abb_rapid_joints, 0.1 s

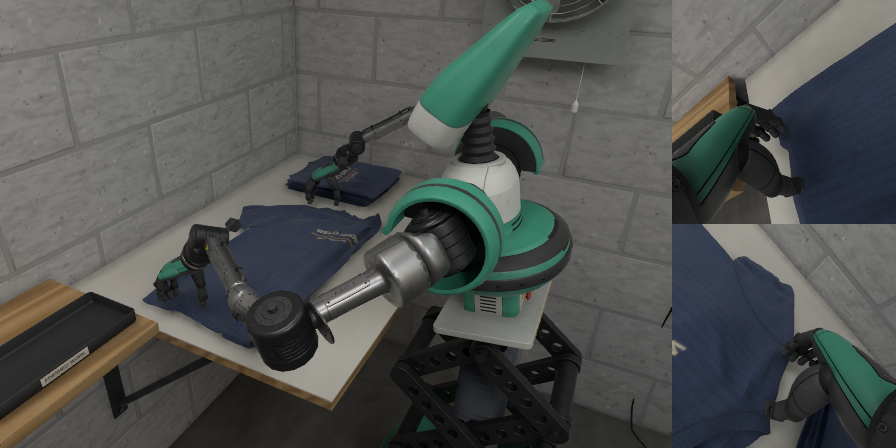R joints -48 124 30 91 100 -24 14, 593 -346 841, -2 0 -100, 97 23 -2, 69, tips 15 5 124, 21 89 125, 4 89 125, -12 89 121, -27 90 109. L joints 67 55 -62 95 50 -61 42, 612 255 845, 0 -4 -100, -100 0 0, 69, tips 15 -5 124, 21 -89 126, 4 -88 125, -13 -89 121, -27 -88 110. Torso joints 211. Base. Camera -142 978 1563, 41 -78 -47, -88 -47 1
T_ROB_R: MoveAbsJ [-48.4,123.8,30.3,90.7,100.3,-23.8,14.1], vmax, fine, tool0;
T_ROB_R: g_MoveTo 68.9;
T_ROB_R: Set_thumb [15.0,4.6,124.0];
T_ROB_R: Set_index [21.1,88.5,125.3];
T_ROB_R: Set_middle [4.0,88.5,125.5];
T_ROB_R: Set_ring [-12.4,89.2,121.2];
T_ROB_R: Set_little [-26.8,89.5,109.0];
T_ROB_L: MoveAbsJ [67.2,55.1,-62.3,95.5,50.5,-61.2,41.8], vmax, fine, tool0;
T_ROB_L: g_MoveTo 68.5;
T_ROB_L: Set_thumb [14.9,-5.0,124.3];
T_ROB_L: Set_index [21.0,-88.5,125.7];
T_ROB_L: Set_middle [4.0,-88.4,125.3];
T_ROB_L: Set_ring [-12.7,-89.4,121.4];
T_ROB_L: Set_little [-26.9,-87.6,109.6];
Set_torso [210.9];
Set_base [0.0,0.0,0.0];

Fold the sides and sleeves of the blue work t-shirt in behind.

T_ROB_R: MoveAbsJ [-51.2,125.0,30.8,89.0,100.6,-21.9,14.0], vmax, fine, tool0;
T_ROB_R: g_MoveTo 69.1;
T_ROB_R: Set_thumb [15.1,4.6,124.1];
T_ROB_R: Set_index [21.1,88.7,125.2];
T_ROB_R: Set_middle [4.0,88.5,125.3];
T_ROB_R: Set_ring [-12.3,88.7,121.1];
T_ROB_R: Set_little [-27.1,91.5,108.3];
T_ROB_L: MoveAbsJ [67.8,53.7,-64.6,92.8,49.8,-59.0,42.0], vmax, fine, tool0;
T_ROB_L: g_MoveTo 68.9;
T_ROB_L: Set_thumb [15.0,-4.1,124.6];
T_ROB_L: Set_index [21.1,-89.1,125.8];
T_ROB_L: Set_middle [3.9,-88.6,125.3];
T_ROB_L: Set_ring [-12.6,-88.8,121.6];
T_ROB_L: Set_little [-27.6,-90.7,108.5];
Set_base [0.1,-0.1,0.0];
